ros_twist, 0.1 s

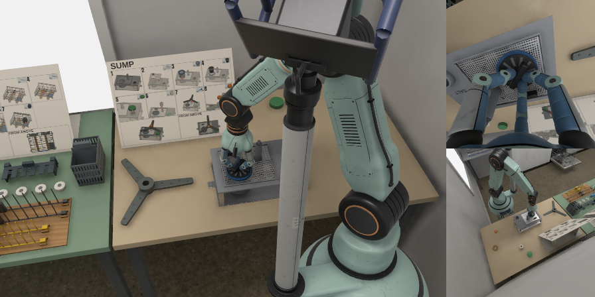R 296 249 107, 0 0 -100, 74 67 0, 10, tips 0 -18 147, 8 7 144, -7 7 144. Base. Camera -504 406 1066, 67 -10 -74, -17 -99 -2

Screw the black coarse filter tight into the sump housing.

twist: {linear: {x: 0.001, y: 0.008, z: 0.010}, angular: {x: 0.00, y: 0.00, z: 0.00}}
gripper: {position: 0.029}
thumb: {thumb_x: 0.000, thumb_y: -0.084, thumb_z: 0.002}
index: {index_x: 0.107, index_y: 0.055, index_z: 0.010}
middle: {middle_x: -0.127, middle_y: 0.055, middle_z: 0.009}
cmd_vel: {linear: {x: 0.000, y: 0.000}, angular: {z: 0.00}}
